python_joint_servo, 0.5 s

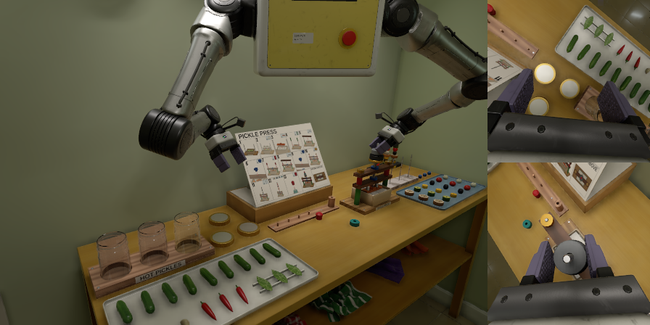R joints 4 65 -36 88 115 -60 76, 348 -402 253, -1 71 -70, 100 1 0, 45. L joints -41 21 1 135 53 -104 76, 93 214 280, -35 -50 -79, -83 55 2, 94. Torso joints 741. Base. Camera -874 232 594, 95 -5 -31, -5 -100 0
right.servo_j([0.064, 1.143, -0.630, 1.541, 2.009, -1.056, 1.332])
right.gripper.move(0.045)
left.servo_j([-0.716, 0.375, 0.021, 2.352, 0.929, -1.816, 1.333])
left.gripper.move(0.094)
torso.move(0.741)
base.move(0.000, 0.000, 0.000)

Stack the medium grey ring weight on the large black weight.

right.servo_j([0.065, 1.134, -0.632, 1.528, 2.004, -1.056, 1.325])
right.gripper.move(0.056)
